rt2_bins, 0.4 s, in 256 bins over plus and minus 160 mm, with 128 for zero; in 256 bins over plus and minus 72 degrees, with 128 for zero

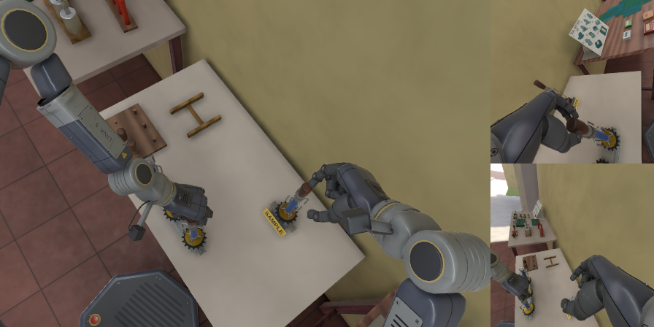R 475 -210 1392, -21 37 -90, 87 49 0, 24, tips 15 20 124, 15 74 125, 7 43 74, -10 40 66, -22 39 60. L 378 -9 1063, 0 0 -100, -48 88 0, 22, tips 16 -28 124, 24 -64 125, 6 -65 126, -9 -41 57, -21 -41 52. Base. Camera 232 -172 1946, 37 15 -92, 59 -80 10

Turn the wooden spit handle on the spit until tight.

0 128 127 128 128 128 128 192 128 128 128 128 128 128 128 128 128 128 128 128 128 128 128 128 127 129 128 128 50 236 128 128 128 128 128 128 128 128 128 127 128 128 128 127 127 128 128 128
